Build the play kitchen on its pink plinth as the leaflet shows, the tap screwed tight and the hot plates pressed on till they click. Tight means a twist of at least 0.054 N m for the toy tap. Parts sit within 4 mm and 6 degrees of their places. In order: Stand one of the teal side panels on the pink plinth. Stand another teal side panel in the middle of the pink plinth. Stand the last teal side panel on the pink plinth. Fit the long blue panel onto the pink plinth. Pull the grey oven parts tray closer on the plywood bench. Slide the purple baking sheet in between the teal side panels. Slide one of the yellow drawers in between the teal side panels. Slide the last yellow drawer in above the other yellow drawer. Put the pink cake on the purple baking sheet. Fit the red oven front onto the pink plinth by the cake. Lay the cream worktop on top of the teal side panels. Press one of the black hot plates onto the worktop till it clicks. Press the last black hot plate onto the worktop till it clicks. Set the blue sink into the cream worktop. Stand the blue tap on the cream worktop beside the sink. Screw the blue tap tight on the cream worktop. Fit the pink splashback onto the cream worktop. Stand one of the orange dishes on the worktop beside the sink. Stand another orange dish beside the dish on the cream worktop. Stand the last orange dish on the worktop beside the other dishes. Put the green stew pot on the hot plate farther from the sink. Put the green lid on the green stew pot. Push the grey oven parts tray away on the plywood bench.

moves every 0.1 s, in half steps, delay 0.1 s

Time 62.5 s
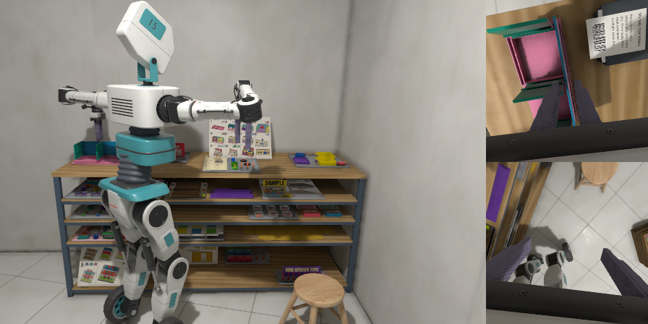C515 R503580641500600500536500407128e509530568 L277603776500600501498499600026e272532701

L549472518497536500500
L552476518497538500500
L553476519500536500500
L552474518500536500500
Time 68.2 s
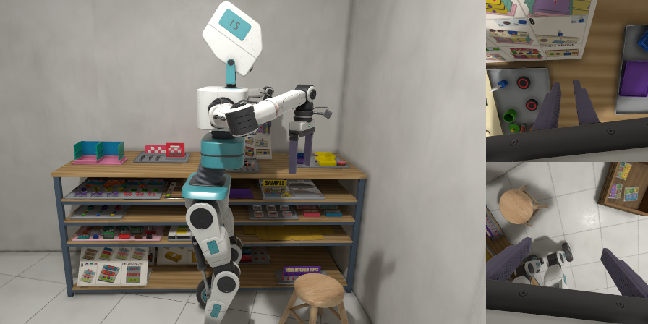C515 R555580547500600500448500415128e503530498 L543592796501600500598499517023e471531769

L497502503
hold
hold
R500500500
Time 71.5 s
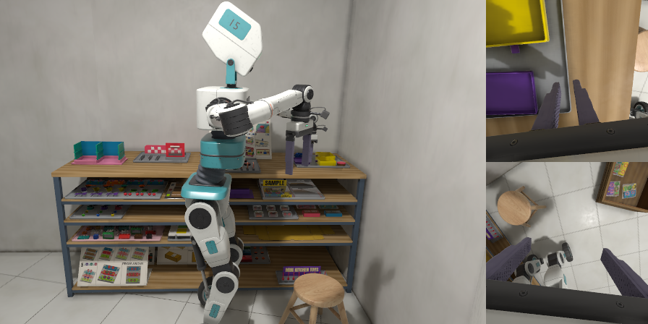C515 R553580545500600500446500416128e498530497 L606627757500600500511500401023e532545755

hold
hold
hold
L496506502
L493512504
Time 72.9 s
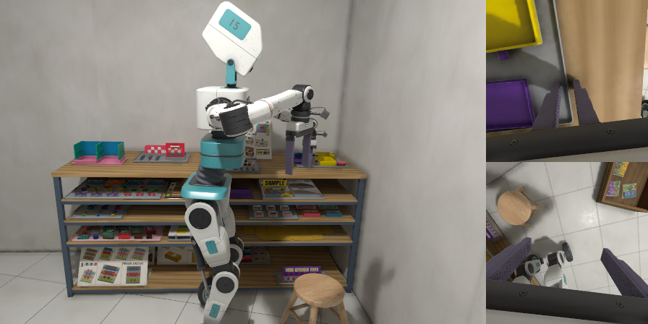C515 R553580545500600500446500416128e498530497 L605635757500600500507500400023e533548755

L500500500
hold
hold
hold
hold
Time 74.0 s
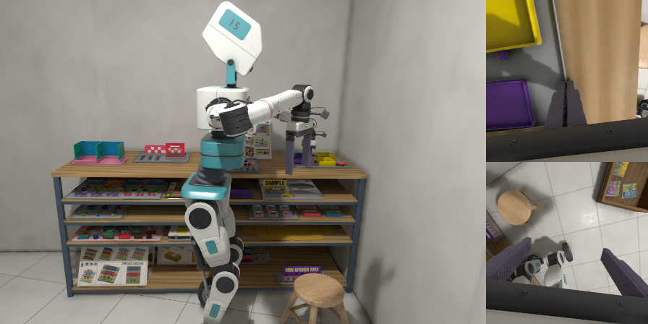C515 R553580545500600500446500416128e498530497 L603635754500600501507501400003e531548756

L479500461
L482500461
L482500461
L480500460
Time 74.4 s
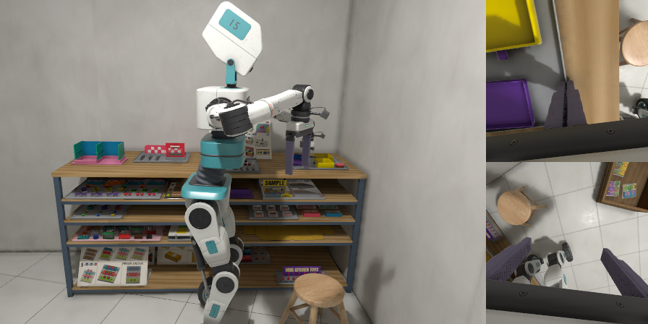C515 R553580545500600500446500416128e498530497 L599635745500600501507501400003e528547758

L479500461
L479500461
L480500463
L483500468
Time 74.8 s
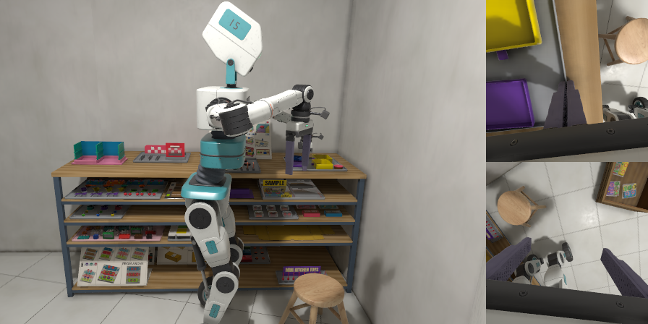C515 R553580545500600500446500416128e498530497 L595635736500600501507501400003e526547759

L488500478
L492500488
hold
hold
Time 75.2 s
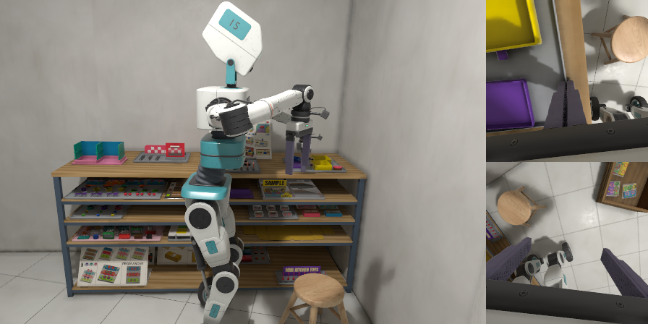C515 R553580545500600500446500416128e498530497 L592635731500600501507500400003e526547759

hold
L500500500500500500519
hold
hold
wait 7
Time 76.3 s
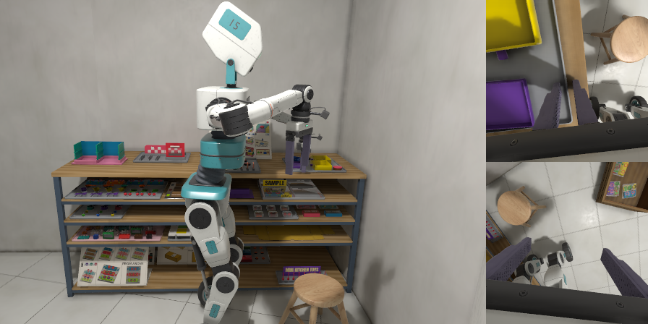C515 R553580545500600500446500416128e498530497 L592635731500600500507500400022e526547759

L500494500
L500482500
L502472504500494500500
L502468513500484500500
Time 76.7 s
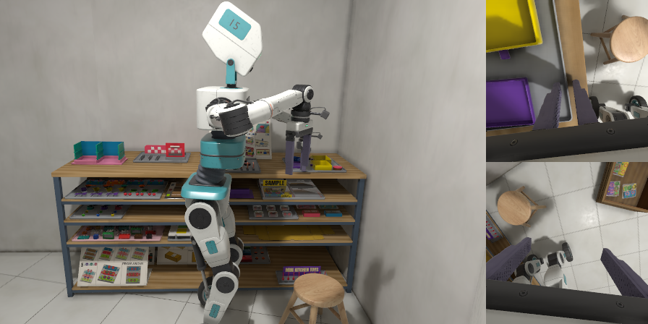C515 R553580545500600500446500416128e498530497 L592633731500600500507500400022e525547759

L504474520500474500500
L504486525500468500500e496488504
L505492527500466500500
L505494527500466500500
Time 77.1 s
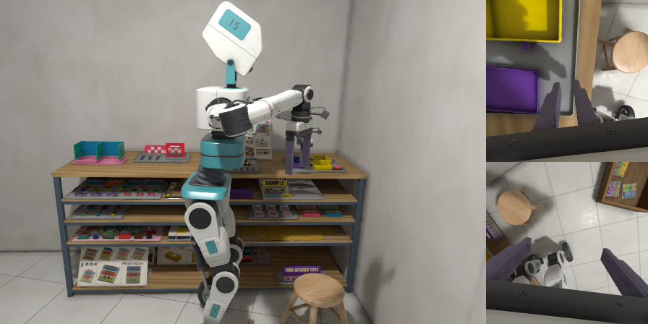C515 R553580545500600500446500416128e498530497 L593628736501600500528500404022e524544761

L505496527500464500500
L505496527500464500500
L504494525500466500500
L505494527500466500500
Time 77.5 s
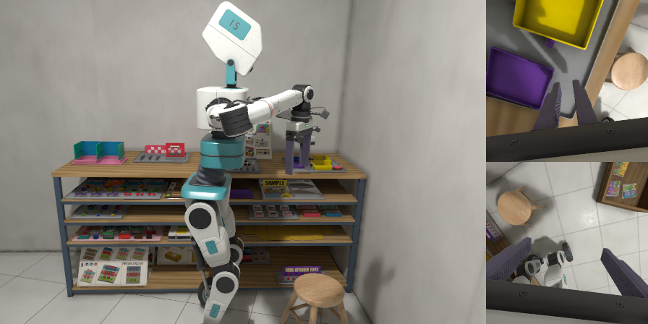C515 R553580545500600500446500416128e498530497 L594627742500600500553500415022e523544761

L505494527500466500500
L505494527500466500500
L505494527500466500500
L505496527500466500500
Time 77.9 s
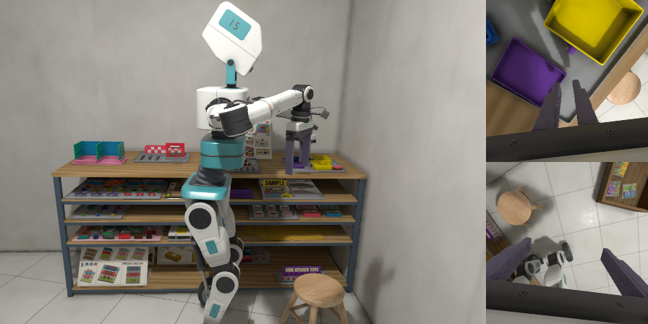C515 R553580545500600500446500416128e498530497 L595625748500600500573500432022e522543761

L504496525500466500500
L504494525500466500500
L505494527500464500500
L505494527501466499500
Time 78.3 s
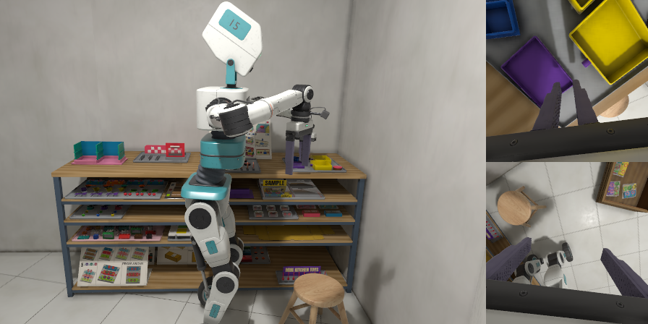C515 R553580545500600500446500416128e498530497 L596624753500600500589500454022e522543762

L505494527501466499500
L505494527500466500500
L505494524500466500500
L505494524500466500500
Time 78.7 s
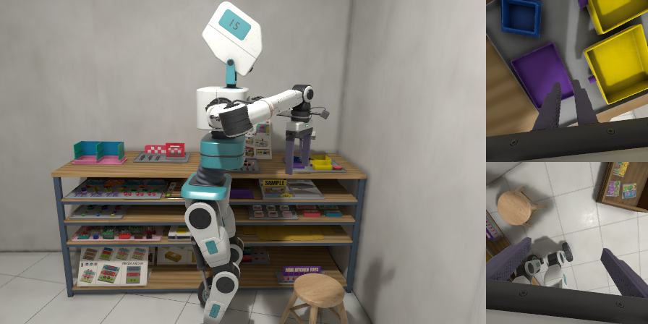C515 R553580545500600500446500416128e498530497 L597623759500600500598500479022e522543762

L505496524500470500500
L502496518501478501500
L500498511501486501500
hold
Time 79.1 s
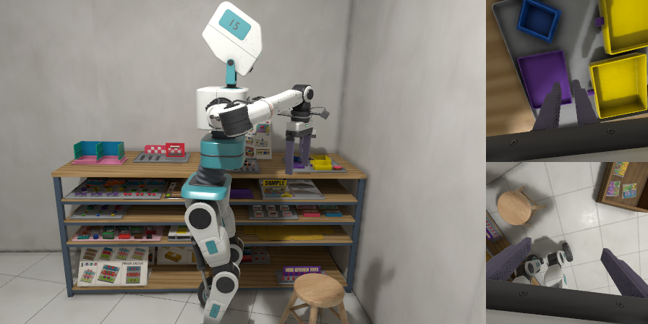C515 R553580545500600500446500416128e498530497 L597622764500600500600500499022e523543761

hold
hold
L500512500
L501526499
L501542499
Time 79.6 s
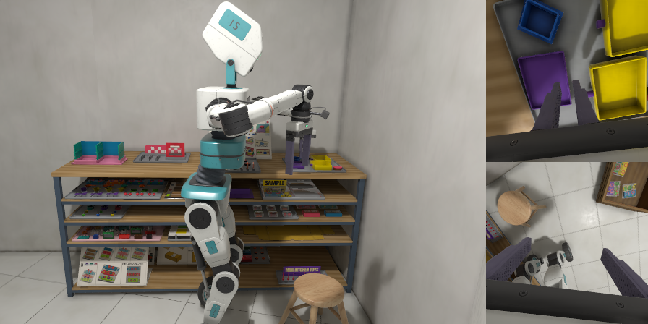C515 R553580545500600500446500416128e498530497 L597623764500600500600500501022e523543761

L501550499
L500544500
L500530500
L500514500
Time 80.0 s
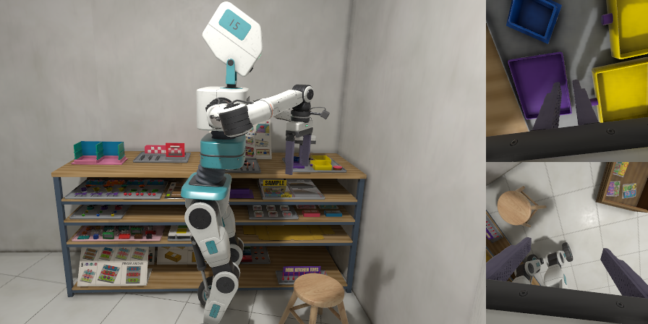C515 R553580545500600500446500416128e498530497 L597633764499600500600501501022e525547760

hold
hold
L500500500500500500478
hold
hold
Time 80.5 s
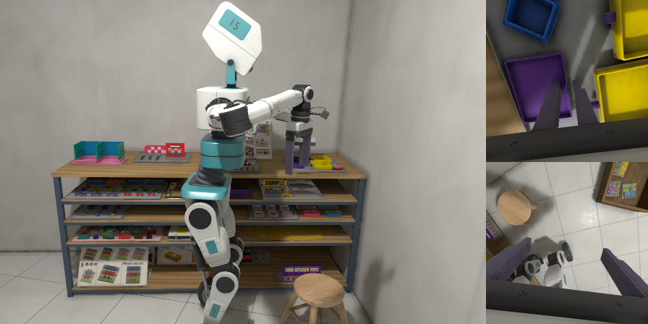C515 R553580545500600500446500416128e498530497 L597634764500600500600500501022e525547759

hold
hold
hold
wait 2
L500488500e501488501
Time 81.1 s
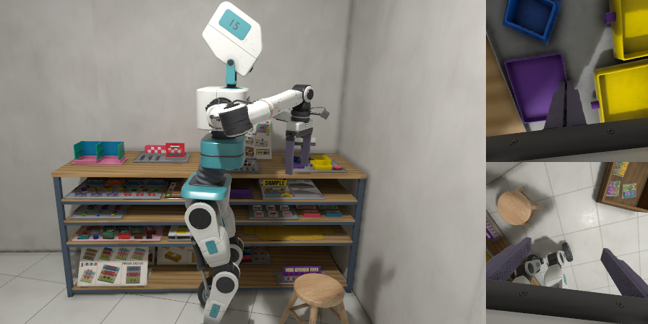C515 R553580545500600500446500416128e498530497 L597634764500600500600500501002e525547759

L499472499
L490446499500506500500
L476430497500514500500
L459432494500524500500
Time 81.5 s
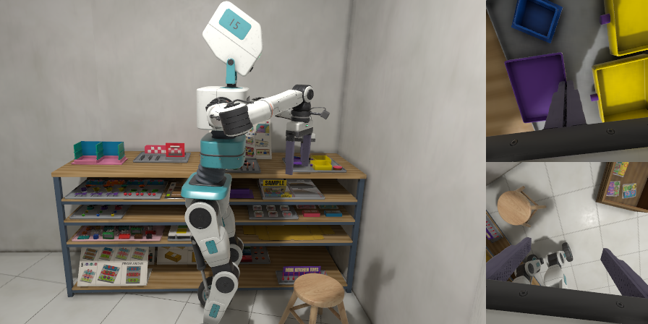C515 R553580545500600500446500416128e498529497 L596626764500600501600500497002e523544761

L446446491499532501500
L439454489499534501500
L437456488499536501500
L437458488499536501500
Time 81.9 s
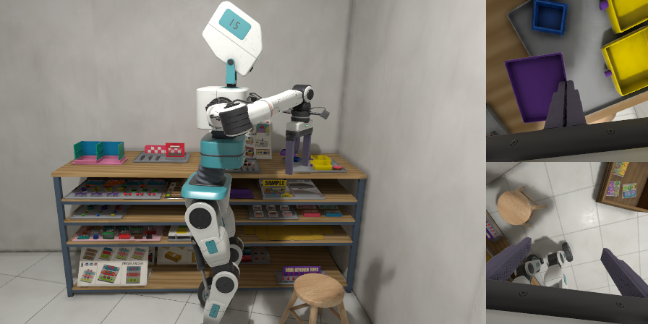C515 R553580545500600500446500416128e498529497 L584614761501600501596499473002e511539766

L440458488499536501500
L439458489500536503500
L442460489500532503500
L456470492499524501500
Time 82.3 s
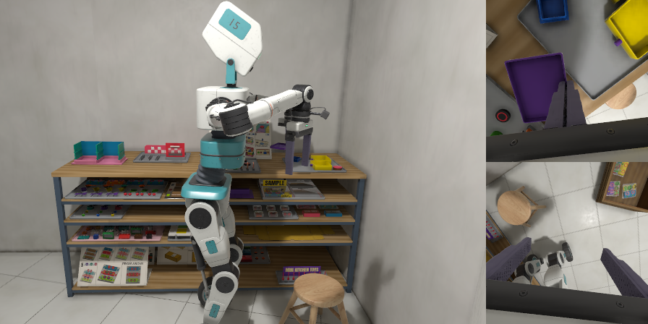C515 R553580545500600500446500416128e498529497 L570604758501600501585500448002e497535769

L472482495499518501500
L487492496
hold
L500500500
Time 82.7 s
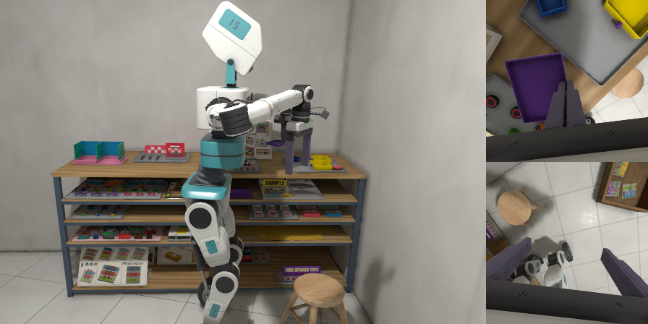C515 R553580545500600500446500416128e498529497 L565601757500600501579500439002e491533770

hold
B500500501
B500500509
B500500524
R501500501 L499500501 B500500540
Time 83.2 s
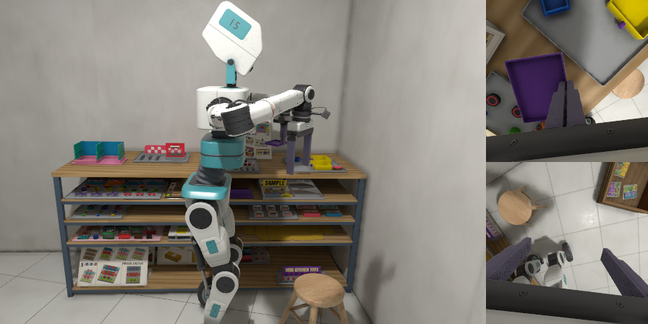C515 R555580547500600500448500415128e500529497 L563601759500600501581500441002e490533770

L497500503 B500500553
L497500503 B500500562
B500500566
R501500501 B500500564
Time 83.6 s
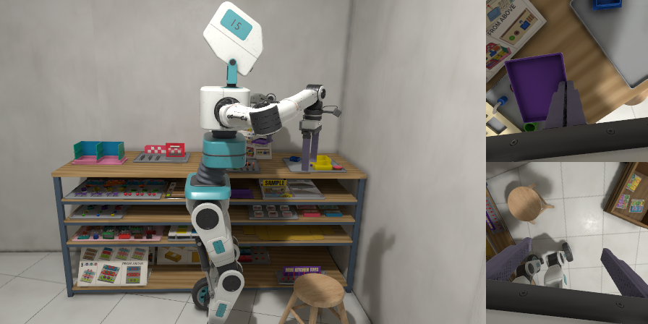C515 R568580562500600500463500407128e520529503 L540601773500600501590500455002e468533771

B500500558
R500500500 B500500548
R499500499 B500500534
L501500499 B500500517
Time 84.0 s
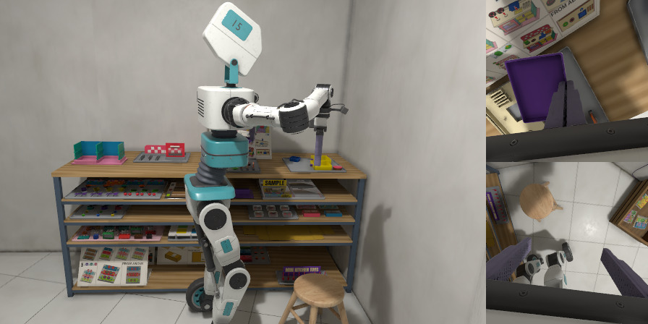C515 R579580580500600500479500402128e543529514 L515601782500600500596500471002e443533768

R498500496 L504500498 B496500504
B487500499
B474500499
B462500500
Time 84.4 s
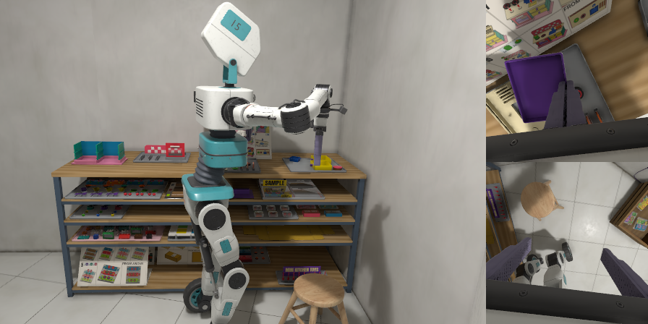C515 R576580580500600500481500402128e544529515 L510601782499600500596501473002e438533767

B452500500
B444500500
B440500501
B438500501
